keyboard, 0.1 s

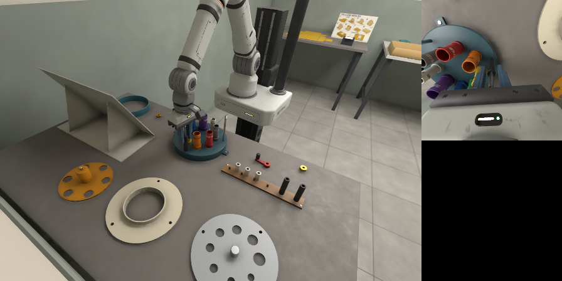R -75 484 606, 0 100 1, -67 0 -74, 27. Base. Camera 578, 3 63 77, 100 -5 0

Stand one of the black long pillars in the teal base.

> z5
